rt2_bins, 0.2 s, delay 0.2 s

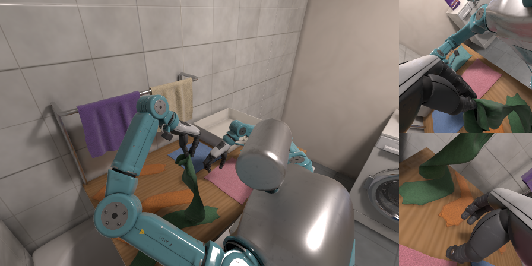R 464 -143 122, 6 16 -99, 34 92 17, 55, tips 15 12 124, 21 82 125, 4 82 125. L 422 63 348, 0 0 -100, 26 97 0, 0, tips 14 -38 125, 21 -49 125, 4 -49 125. Base. Camera 30 456 762, 57 -64 -51, -75 -66 -1

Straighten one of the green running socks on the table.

0 128 128 128 128 128 128 108 128 128 128 128 128 128 128 128 128 127 123 142 128 128 122 255 128 128 128 128 128 128 128 128 128 128 128 128
